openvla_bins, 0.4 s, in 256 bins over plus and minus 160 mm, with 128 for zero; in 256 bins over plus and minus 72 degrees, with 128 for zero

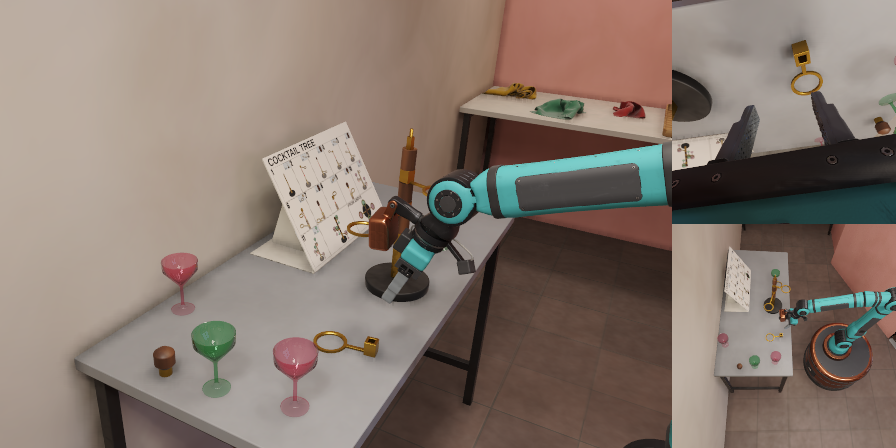R 112 120 1112, -42 74 53, -39 37 -84, 58. Camera 707, 4 -91 -42

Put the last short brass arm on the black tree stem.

117 164 131 127 127 124 135
